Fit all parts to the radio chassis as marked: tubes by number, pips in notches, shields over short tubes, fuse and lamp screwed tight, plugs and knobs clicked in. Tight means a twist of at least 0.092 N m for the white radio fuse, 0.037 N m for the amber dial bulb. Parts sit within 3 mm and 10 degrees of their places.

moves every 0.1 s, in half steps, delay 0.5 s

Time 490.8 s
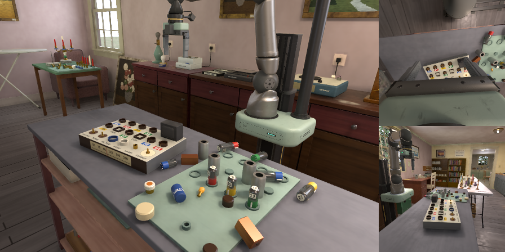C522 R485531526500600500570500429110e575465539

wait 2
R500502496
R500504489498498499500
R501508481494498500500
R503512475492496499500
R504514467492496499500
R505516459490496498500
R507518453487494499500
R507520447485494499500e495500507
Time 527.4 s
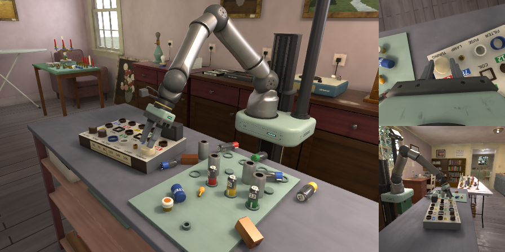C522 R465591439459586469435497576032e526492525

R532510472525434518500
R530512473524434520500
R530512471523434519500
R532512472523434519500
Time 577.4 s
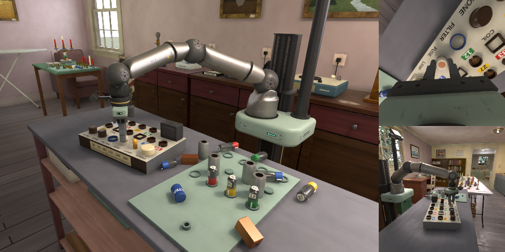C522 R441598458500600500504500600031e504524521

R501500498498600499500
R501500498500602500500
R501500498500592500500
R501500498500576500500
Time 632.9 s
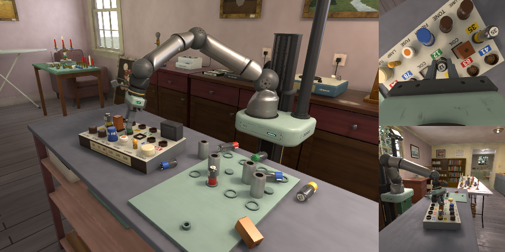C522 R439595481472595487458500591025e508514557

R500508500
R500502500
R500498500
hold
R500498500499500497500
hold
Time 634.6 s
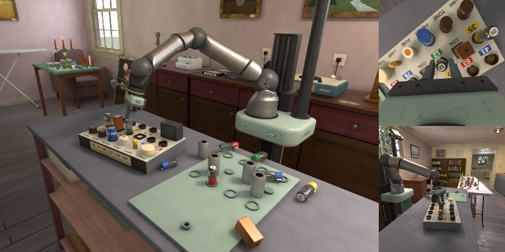C522 R439595481472595487458500591035e508514558

R540438462504496495507
R565464441505494493500
R584492425505494491500e505484459
R590508421507494492500e500492451
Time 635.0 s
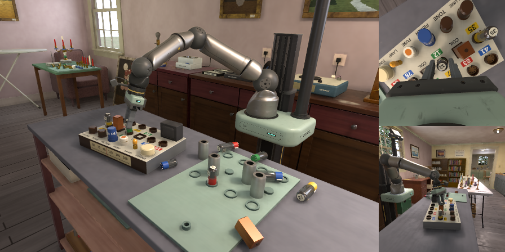C522 R440590481472595487458500591035e510511558

R593514420505494491500
R593516420506494490500
R590514421506492490500
R591514419505492491500
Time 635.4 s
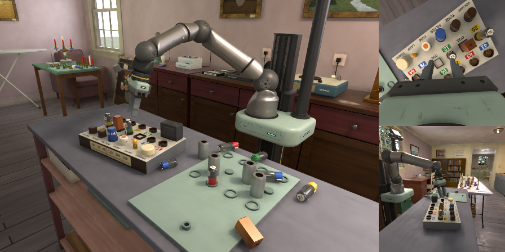C522 R451580471476596488455500589042e513505551

R592514422505494491500e500510434
R591514419504494491500e499516431
R591512419504492491500e502518428
R593512420506492490500
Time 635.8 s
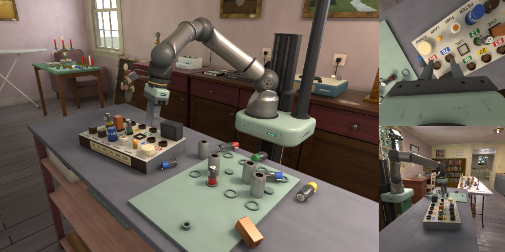C522 R471583453484598492451499587042e513504538

R590512421504494489500
R586512426504494491500
R578516431503494493500
R555532451502496494500
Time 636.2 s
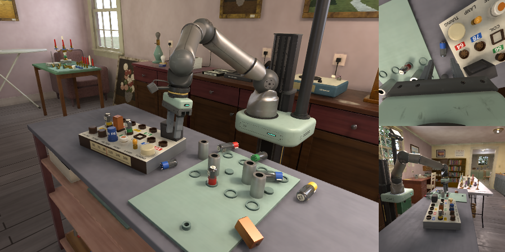C522 R492586435491599495446499584042e513507522

R530542473501496496500
R512528490
hold
R500500500
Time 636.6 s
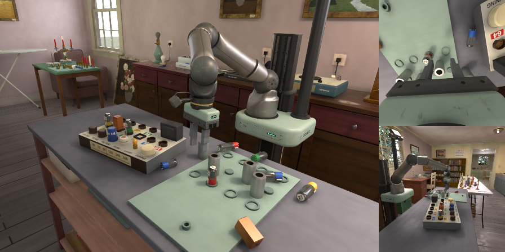C522 R512588418498600499442500581042e516511505

hold
R500502500
R500512500
R500526500
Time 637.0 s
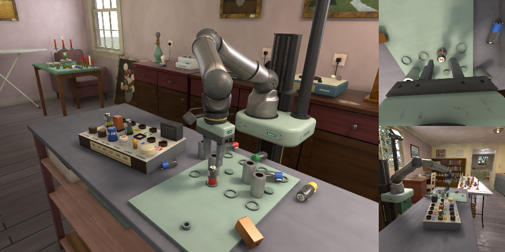C522 R518595412500600500440500580042e517515501

R500540500
R500546500
R500538500e491522496
R500524500
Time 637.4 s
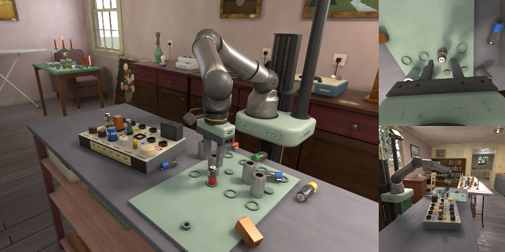C522 R518595412500600500440500580042e517515500

R499512502
hold
hold
R500500500500500500460
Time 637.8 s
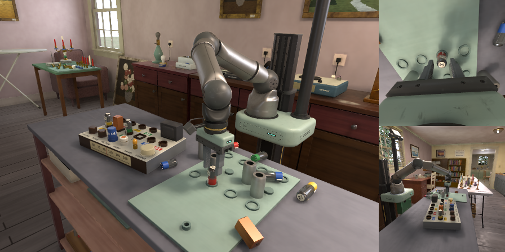C522 R518605412500600500440500580042e515520499

hold
hold
hold
hold
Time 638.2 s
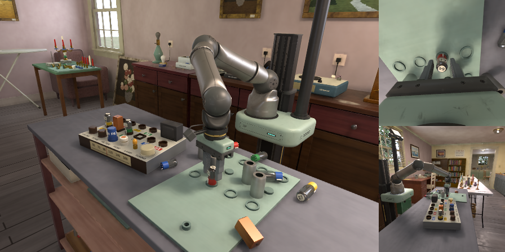C522 R518606413500600500440500580042e515520499

hold
R498466499
R497432501
R489414511500496500500
R477414526500490500500
R456440547500480500500
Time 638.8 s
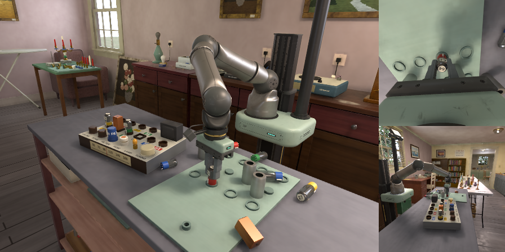C522 R518606413500600500440500580025e515520499

R438474568500472500500e474494567
R428498577500468500500
R425506578500466500500
R428508577502466501500
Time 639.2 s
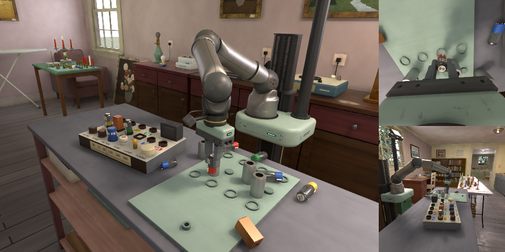C522 R516591414500600500438500578025e516512504

R427508579502468501500
R427508579500468500500
R428508575501468498500e481520566
R436510567500472500500e483522556
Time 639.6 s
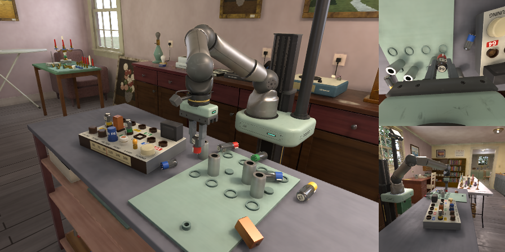C522 R502586429500600499422500563025e511512520

R446512557500478500500
R470506534502486501500
hold
R501500498
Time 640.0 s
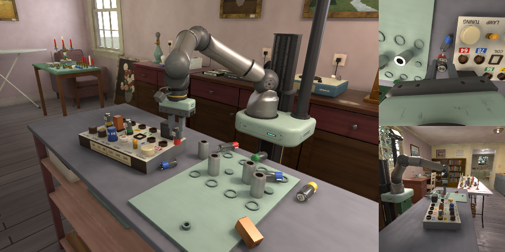C522 R486588447500600500409500542025e507515535

hold
R500502500
R503508499
R503514499500502500500
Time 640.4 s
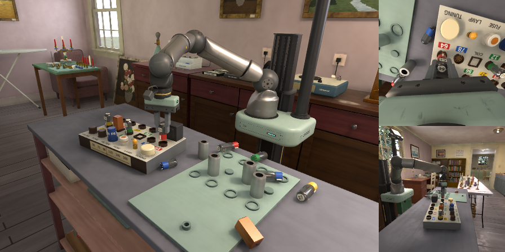C522 R477589457500600500404500528025e505517541

R501518498
R500518500
R500518500
R500518500
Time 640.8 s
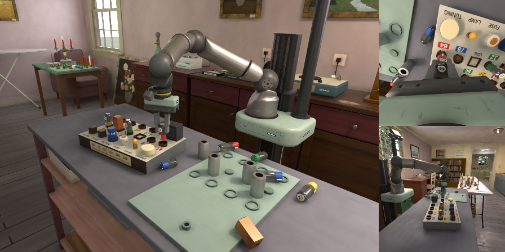C522 R477590456500600501404500528025e505517541

R500512500
R500504500
hold
hold
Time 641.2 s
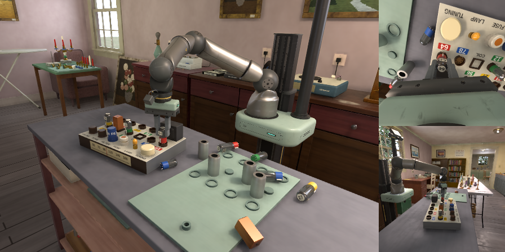C522 R477594456500600501404500529025e504518540

R500514500
R500524500
R500528500
R500528500
R500530500
hold
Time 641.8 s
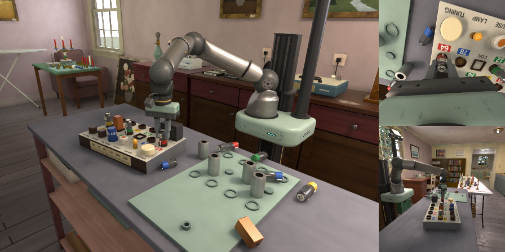C522 R477595456500600501404500529025e504519540

hold
R500518500
R500508500
R500502500
R501500498
R501498498
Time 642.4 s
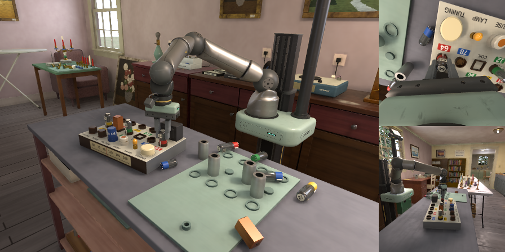C522 R477596456500600500404500529025e504519540

hold
hold
R500498500500500500510
hold
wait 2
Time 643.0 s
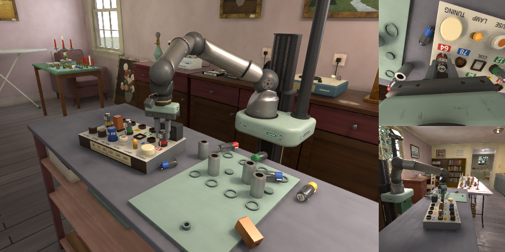C522 R477596456500600500404500529025e504519540

hold
hold
R501470498
R501440496497504503500e512476507
R508442484488522515500
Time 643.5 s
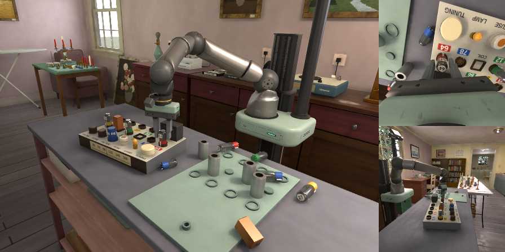C522 R477595456500600500404500529035e504518540

R515462472479540528500
R520480465472548534500
R518496464467550535500
R519504462462550533500e542444490
R521512463459546529500e538454478
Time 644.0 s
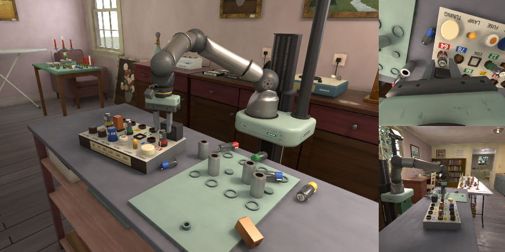C522 R477586455495600496407496536035e507513542

R518546469461540524500e516480463
R514584473465532519500e485520456
R509590482476520512500e467544462
R505572491487510506500e467546475
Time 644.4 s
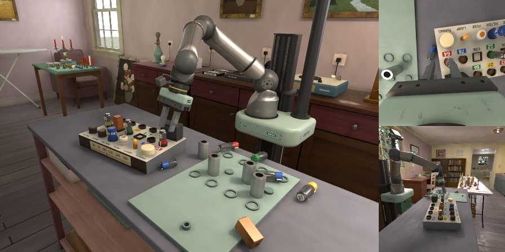C522 R482584446465591480429488570035e517499542

R503540497
R500514500
hold
hold
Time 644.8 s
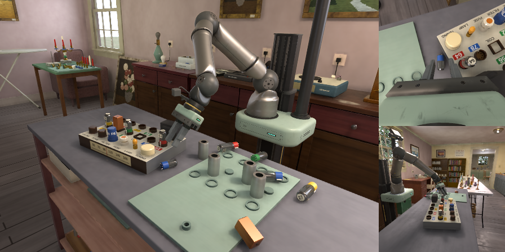C522 R485599441446579469449499586035e516501533

hold
hold
R498512499500502500500
R498526499500504500500
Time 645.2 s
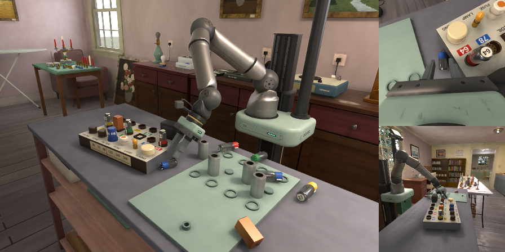C522 R486604440445578469450500587035e513505532

R500536500
R500536500
R499530502
R500524500
hold
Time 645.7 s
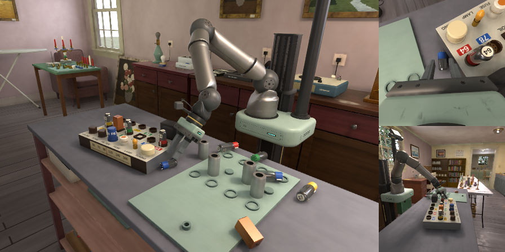C522 R485607440445578469452500588035e512507530

R500504500
hold
R500500500500500500466
hold
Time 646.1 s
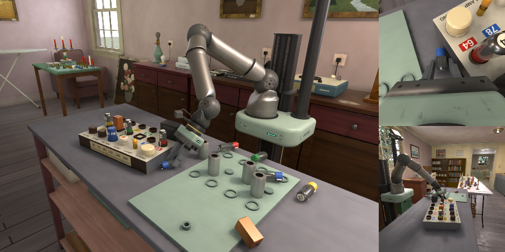C522 R485613440445578470452500588035e509512529

hold
hold
hold
hold
R500470500
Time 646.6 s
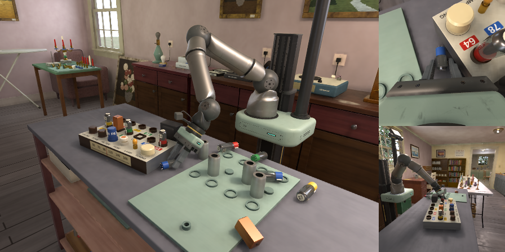C522 R485614440445578470452500588025e509512528

R499436502e524456520
R499406502502496501500e539438528
R497396503506490502500e551428530
R493410508517472511500e553434529
R486434514528452521500e546448526
R483454517533444525500e538460525
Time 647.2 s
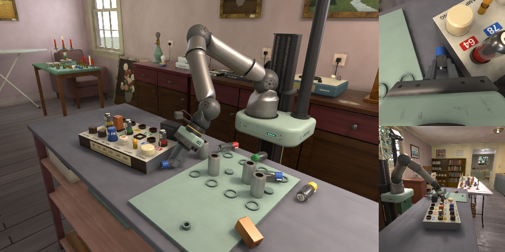C522 R485609440445577470452500588025e512507530

R485468518533444525500e531470520
R485478516535444526500e526476516
R485482518535444526500
R483484517535444526500
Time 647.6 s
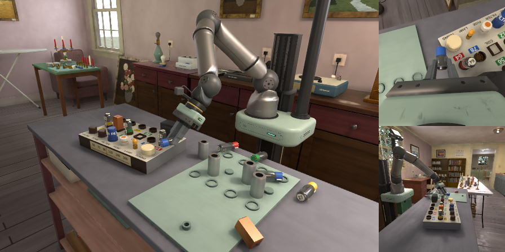C522 R484589442445577468439489578025e522493537

R483486517534444528500
R485486516534446530500
R485486518534446530500e520484510
R485488518534446530500
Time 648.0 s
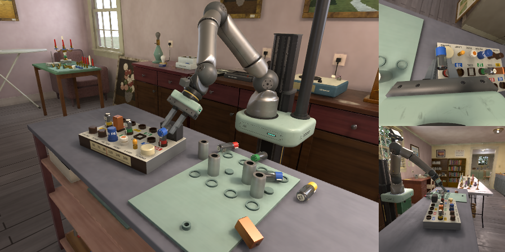C522 R481582446444575464418458539025e529487541

R485490518534446530500
R485488516535448533500
R483488517535448533500
R485490518535448533500e519488501
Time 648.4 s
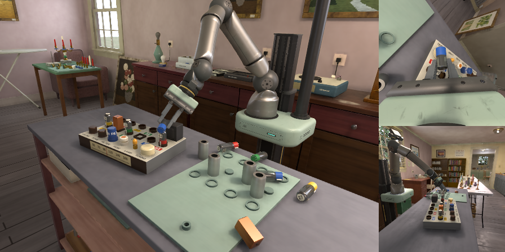C522 R477579450444572459426434484025e534483543

R485490518534448534500
R485492518534450534500
R485494518534450534500
R485494516533450536500
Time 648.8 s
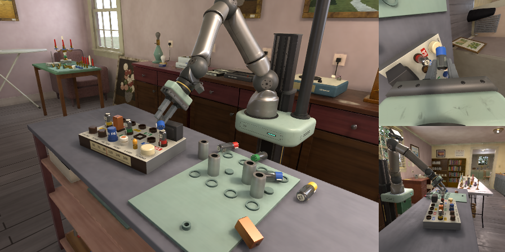C522 R474576453445570456454430446025e540479542

R485498518533450536500
R485500516533452536500
R483504517533452538500
R483520517533454538500
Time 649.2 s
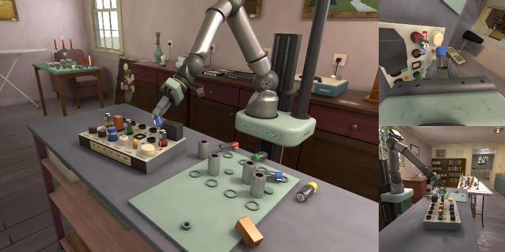C522 R470574457445568452499442419025e543477543

R485538516529458535500
R490554509520470525500e447542527
R496560505512484513500e447544520
R499540502e467528509
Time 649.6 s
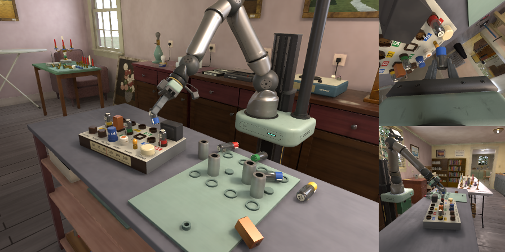C522 R467574461445565448544470416025e541478547

Re490508503
R502500501500500500500
hold
R500500500
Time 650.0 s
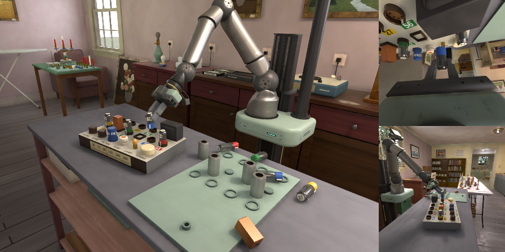C522 R464584464445563445570498428025e531486552

R500508500
R500516500
R500518500
R501516498
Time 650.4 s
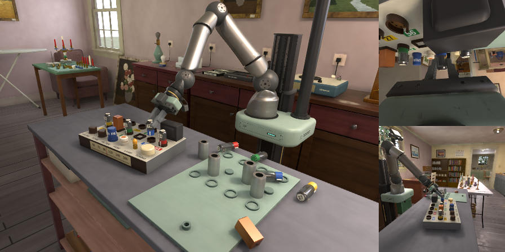C522 R464587464445563445571500429025e529488553

R500518500
R500520500
R500514500
hold
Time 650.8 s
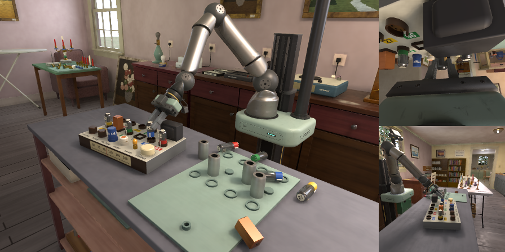C522 R464590464445563445571500429025e527489553

hold
R500512500503486499500
R500512500503474499500
R500512500503470497500
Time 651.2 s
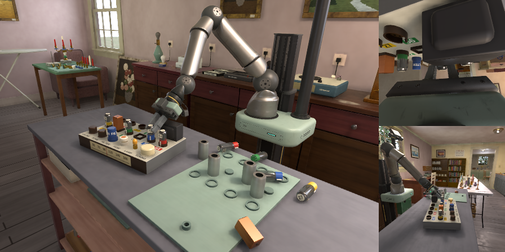C522 R464592464445562444571500429025e524492554

R500512500503472497500
R500512500503484499500
hold
hold
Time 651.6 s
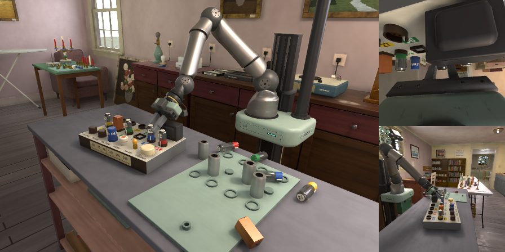C522 R464592464450562439577500437025e523495559

R500512500505512498500
R498512499503524497500
R498512499503528499500
R497512501503530499500
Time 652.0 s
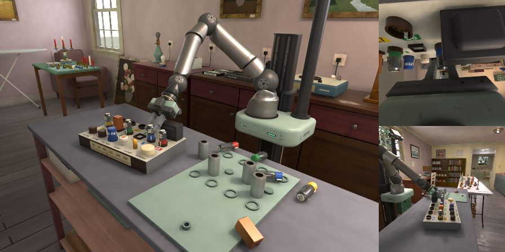C522 R464592464458562433585500447025e521499565

R497512501503530497500
R497512501503530497500
R499512502503530497500
R499512502503528497500
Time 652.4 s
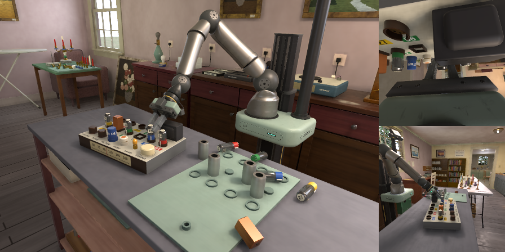C522 R464592463449562440576500436025e523494558

R499512502503518497500
hold
hold
R499512502501516498500e496502481
